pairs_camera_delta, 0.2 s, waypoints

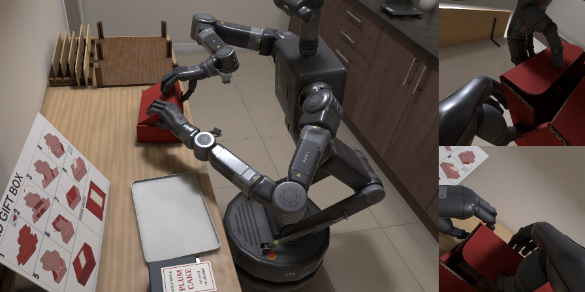R -158 -172 1332, -53 72 45, -81 -28 -51, 51, tips 15 14 124, 21 79 126, 4 80 126, -13 79 121, -28 82 109. L -206 -97 1281, -75 3 66, 22 95 21, 33, tips 14 -24 123, 21 -73 125, 4 -72 125, -13 -67 122, -27 -69 109. Base. Camera 853, 7 -77 -63

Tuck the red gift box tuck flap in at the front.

R: position x=-10 y=+10 z=+7 rotation rx=+1.9 ry=+5.6 rz=-6.5 grip=-1 thumb thumb_x=-1 thumb_y=+0 thumb_z=+1 index index_x=+0 index_y=+0 index_z=+0 middle middle_x=+0 middle_y=+0 middle_z=-1 ring ring_x=+1 ring_y=+1 ring_z=+0 little little_x=+0 little_y=+0 little_z=+0 | L: position x=+0 y=+3 z=+1 rotation rx=-0.3 ry=+0.1 rz=-0.3 grip=+6 thumb thumb_x=+0 thumb_y=+7 thumb_z=+1 index index_x=+0 index_y=+1 index_z=+0 middle middle_x=+0 middle_y=+1 middle_z=+0 ring ring_x=+0 ring_y=+0 ring_z=+0 little little_x=+0 little_y=+0 little_z=+0 | base forward=+0 left=+0 turn_left=+0.0
